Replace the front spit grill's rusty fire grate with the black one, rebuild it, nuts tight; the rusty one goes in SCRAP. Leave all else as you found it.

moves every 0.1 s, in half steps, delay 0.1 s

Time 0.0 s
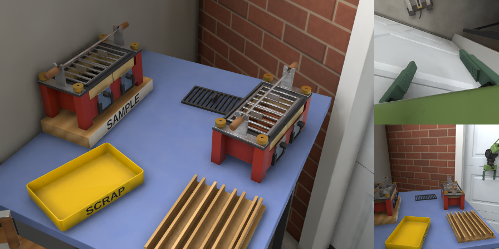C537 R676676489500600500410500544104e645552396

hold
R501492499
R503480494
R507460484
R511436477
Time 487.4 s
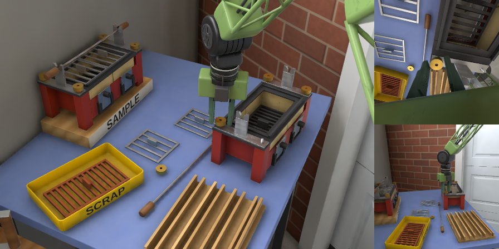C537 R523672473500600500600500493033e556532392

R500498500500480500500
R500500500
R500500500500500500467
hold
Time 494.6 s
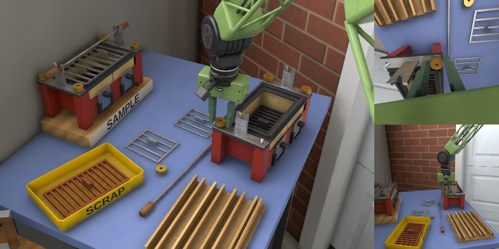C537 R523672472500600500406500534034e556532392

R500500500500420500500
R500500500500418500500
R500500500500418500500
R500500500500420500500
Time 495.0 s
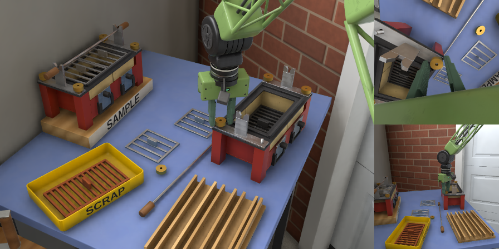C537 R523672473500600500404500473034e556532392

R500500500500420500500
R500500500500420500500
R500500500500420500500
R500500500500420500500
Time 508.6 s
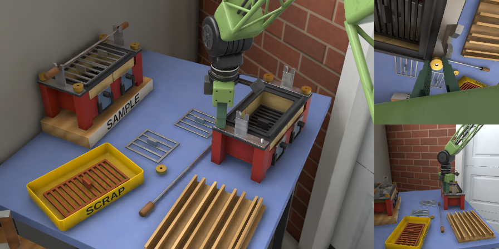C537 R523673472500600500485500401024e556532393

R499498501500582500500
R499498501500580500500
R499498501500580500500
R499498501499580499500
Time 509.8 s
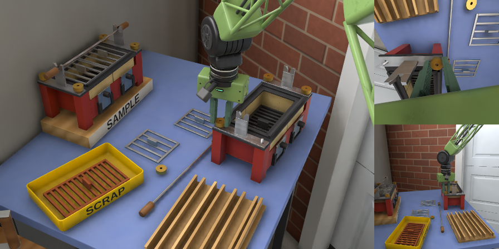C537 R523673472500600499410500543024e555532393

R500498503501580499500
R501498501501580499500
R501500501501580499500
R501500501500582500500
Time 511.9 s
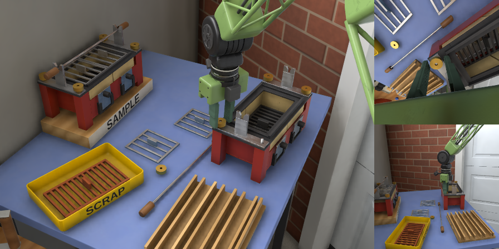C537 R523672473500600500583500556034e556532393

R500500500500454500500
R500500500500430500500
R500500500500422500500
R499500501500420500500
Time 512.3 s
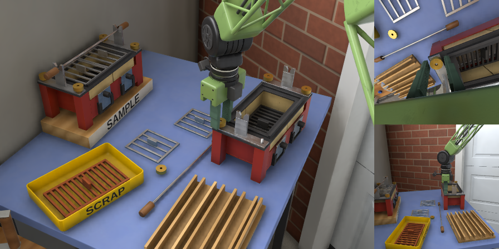C537 R523672473500600500562500579034e556532393

R500500500500420500500
R500500500500420500500
R500500500500420500500
R500500500500420500500
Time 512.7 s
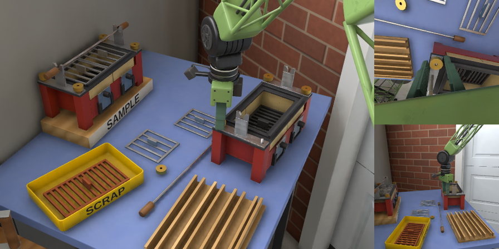C537 R523673473500600500513500599034e555533393

R500500500500420500500
R500500500500420500500
R500500500500420500500
R500500500500420500500
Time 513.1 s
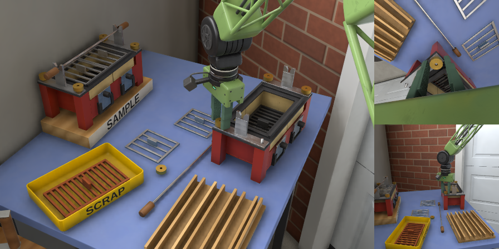C537 R523673473500600500447500585034e555532393

R500500500500422500500
R500500500500422500500
R500500500500420500500
R500500500500420500500
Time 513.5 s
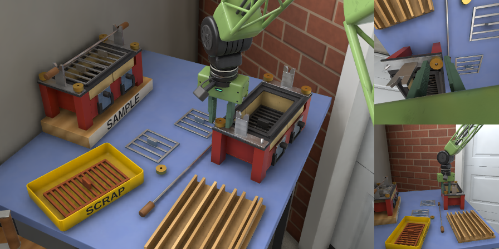C537 R523673473500600500408500539034e555532393

R500500500500420500500
R500500500500420500500
R500500500500420500500
R500500500499420499500
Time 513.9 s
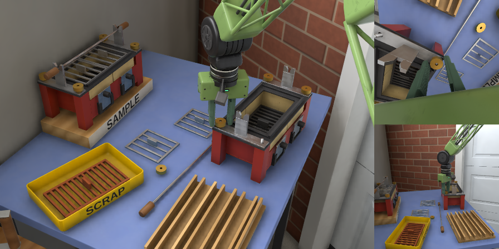C537 R523673473500600500402500478034e556532393

R500500500499422499500
R500500500500444500500
hold
R500500500500496500500
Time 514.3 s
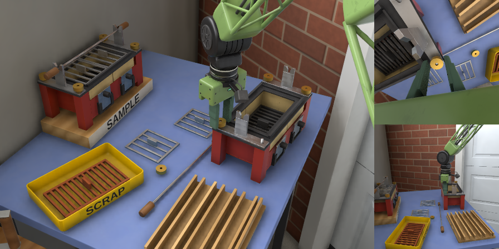C537 R523673473500600500425500434034e555532393

R500500500500500500466
hold
hold
hold
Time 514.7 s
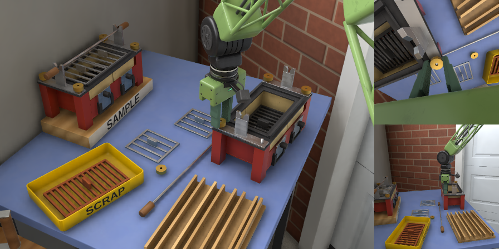C537 R523673473500600500429500430027e555532393

R500500500500502500500
R500500500500524500500
R500500500500556500500
R500500500500576500500
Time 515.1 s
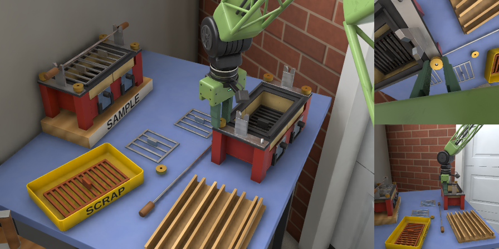C537 R523673473500600500427500432026e555532393

R500498500500580500500
R500498500500578500500
R500498500500580500500
R500498500500582500500
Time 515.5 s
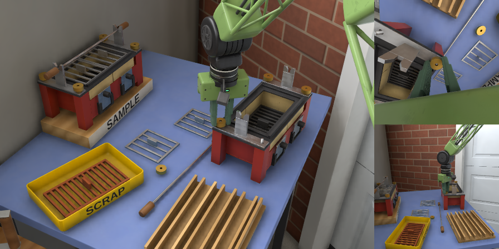C537 R523673473500600500401500488024e555532393

R500498500500582500500
R500498500500582500500
R500498500500582500500
R500500500500584500500
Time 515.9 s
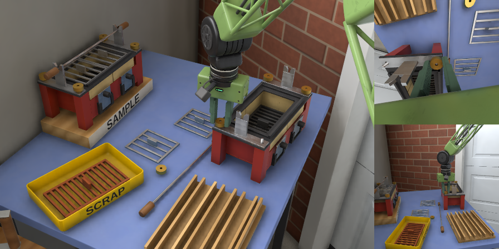C537 R523673473500600500411500546026e555532393

R500500500500584500500
R500500500500582500500
R500500500500572500500
R500500500500540500500
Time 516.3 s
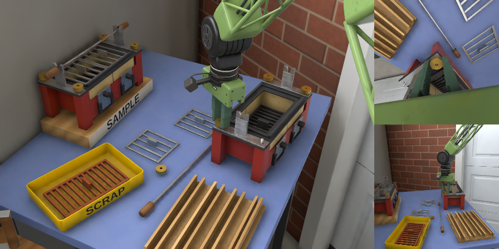C537 R523673473500600500455500589025e556532393

hold
hold
R500500500500538500500
R500500500500572500500
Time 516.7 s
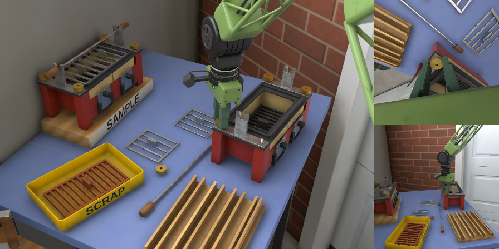C537 R523673472500600500470500595025e556532393

R500500500501568499500
R499500501501538499500
R499500501500512500500
hold
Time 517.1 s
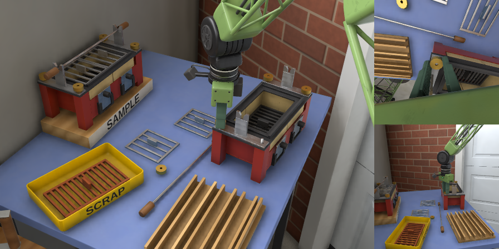C537 R523673472500600500511500599026e555532393

hold
R500500500500532500500
R500500500500566500500
R500500500500578500500
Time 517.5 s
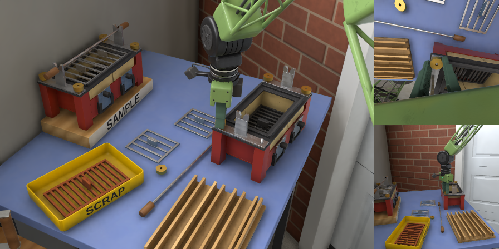C537 R523673472500600500522500597025e555532393

R500500500500582500500
R501500501500584500500
R501500501500562500500
hold
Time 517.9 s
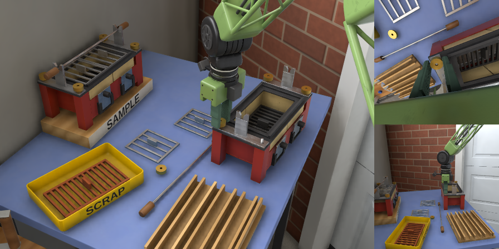C537 R523673472500600500573500568027e556532393

R500500500500506500500
hold
R500500500500500500510
R501500501500500500508
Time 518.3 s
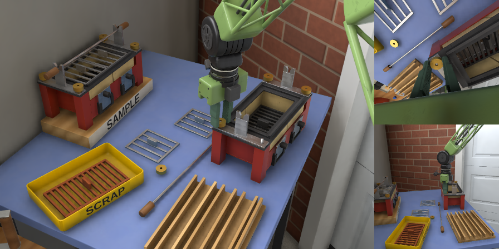C537 R523673472500600500581500559025e556532393

hold
R500500500
hold
hold
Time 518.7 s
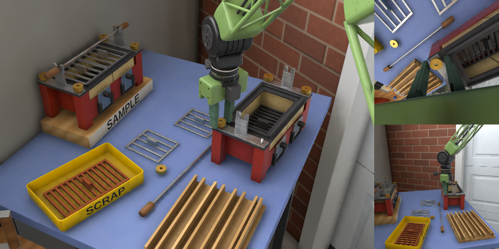C537 R523673473500600500581500559034e556533393

R500498500
R500486500
R499474499500496500500
R496468499500476500500
R489470497500454500500
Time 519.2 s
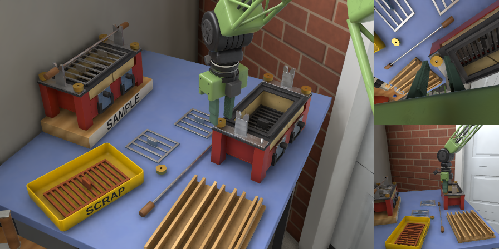C537 R523669472500600500579500562034e556531391

R479480494500440500500
R470490491500430500500
R464500491500426500500
R464504491500426500500
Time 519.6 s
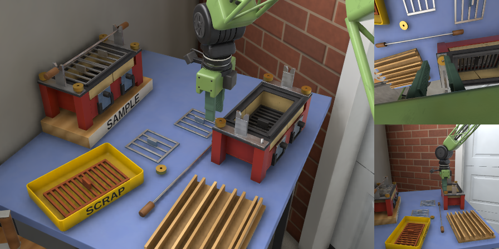C537 R519665471500600500548500588034e554529389

R466508490500426500500
R467512488500426500503
R469516490500428500500
R470520491500428500500
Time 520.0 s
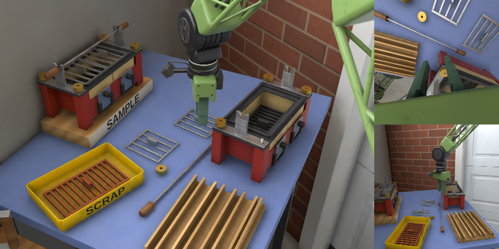C537 R510667469501600500486500599036e550531388

R470522491499426501500
R473524491499426501500
R474528492500426500500
R473528491500426500500
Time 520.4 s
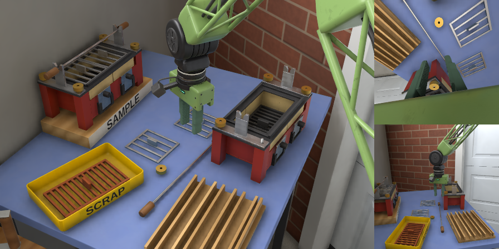C537 R504672467500600500435500576037e545533389

R473528491500426500500
R474528492500426500500
R474528492500426500500
R474530492499426501500
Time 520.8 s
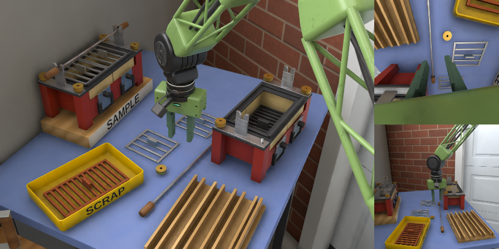C537 R498679465501600500404501528037e540537390

R474530492499426501500
R474528492500426500500
R473528491500426500500
R474528492500428500500
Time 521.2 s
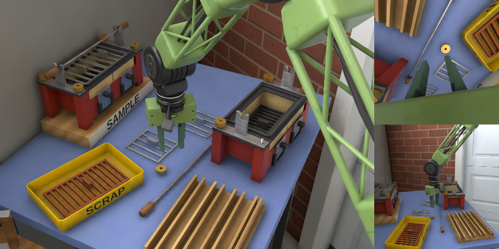C537 R492685463501600500404500472037e535541392

R476528494500432500500
R479522494501438501500
R486516495500456500500
R491510497500474500500
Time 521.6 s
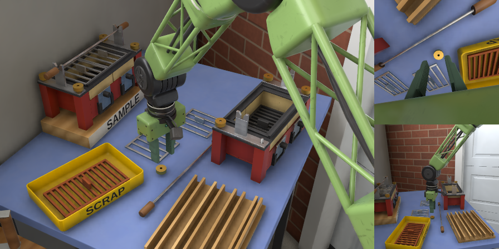C537 R487691461500600500429500430037e531544393

R496506499500488500500
R499502499500496500500
hold
hold
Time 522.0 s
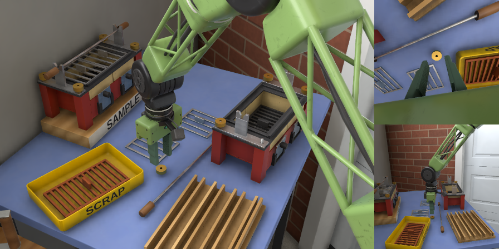C537 R486692461501600500435500424037e530545393

hold
R500512500
R499524501499500501500
R499540501
R500546500
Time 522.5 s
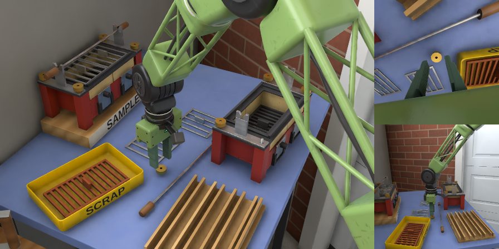C537 R486695461500600500435500424037e529547395

R500538500
R500526500
R500510500
hold
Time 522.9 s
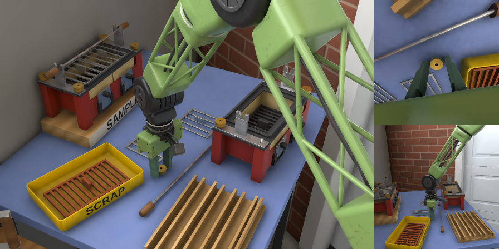C537 R486703461500600499435500424037e527551398

R500500500500500500463
hold
hold
hold
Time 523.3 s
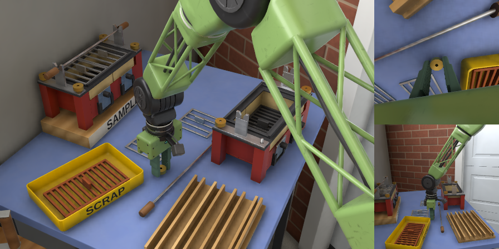C537 R486703461500600499435500424026e527552398

hold
hold
hold
hold
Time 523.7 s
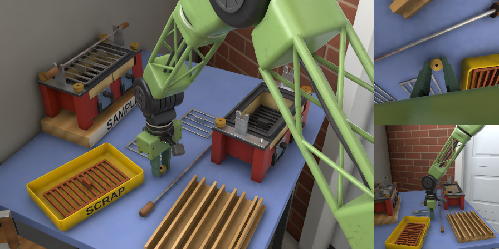C537 R486703461500600499435500424024e527552398

R500486500
R503468500500496500500
R520448499501472501500
R538434498500446500500
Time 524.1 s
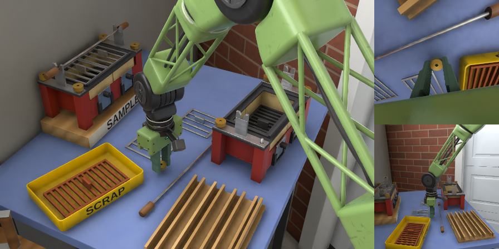C537 R487698461500600500438500421024e528550397

R555426494500434500500
R563426494500428500500
R568426495500428500500
R568426495499428499500
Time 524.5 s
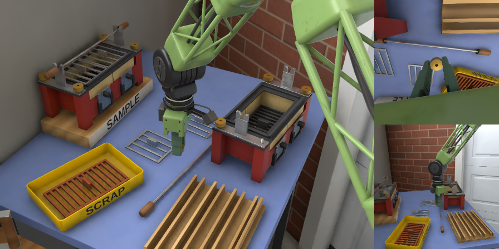C537 R499682460499600500485500401024e538538391

R566426494499426499500
R566426494500426500500
R566428494500428500500
R566432494500430500500
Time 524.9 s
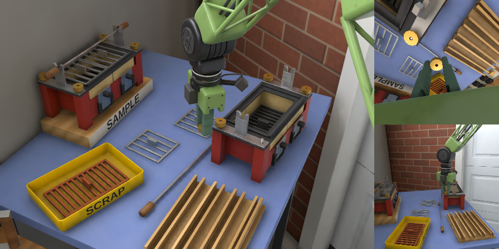C537 R514666459499600500540500408024e551527383

R568440495500430500500
R573454495501430499500
R580468493501430499500
R585484492500432500500
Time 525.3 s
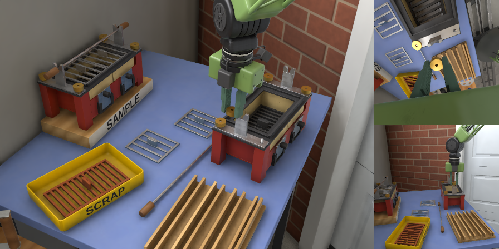C537 R530654458500600500581500441024e562518376

R585500495500434500500
R562530495499434499500
R537552496499436499500
R516554498500452500500
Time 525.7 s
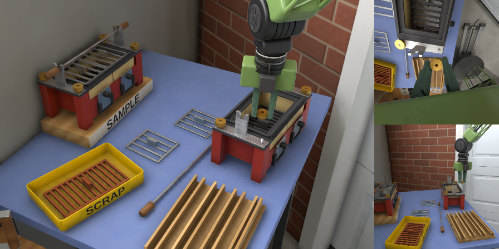C537 R546657456500600499599500488024e571515374

R506536500500472500500
R500516500501486499500
hold
hold
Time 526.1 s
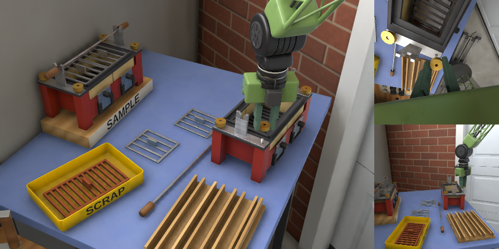C537 R547664457500600500600500508024e571518379

hold
hold
R500500500
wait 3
R500514500
R500528500
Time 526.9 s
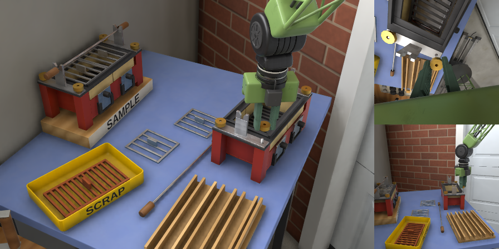C537 R547664456500600500600500508024e571518379

R500532500
R500530500
R500526500
R500520500
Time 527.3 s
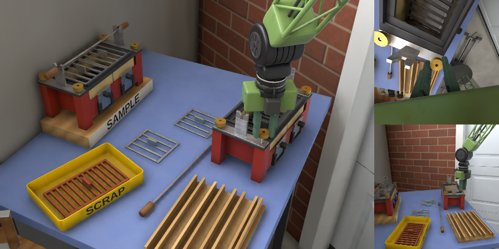C537 R547669456500600500600500508024e569521383

hold
hold
R500502500500534500500
R500502500500568500500
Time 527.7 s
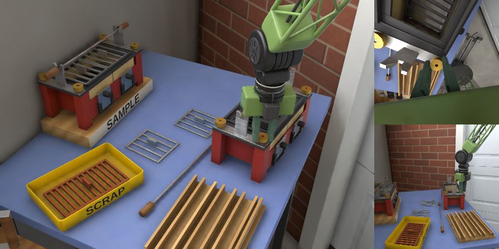C537 R547672456500600500600500508024e569522384

R500502500500580500500
R501502501500582500500
R501502501500582500500
R501502501500582500500
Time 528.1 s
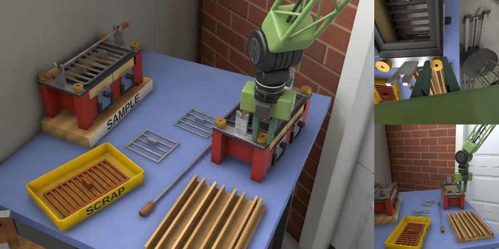C537 R547672456500600500589500454024e569522384

R500502500500582500500
R500502500500582500500
R500502500500582500500
R501502501500582500500
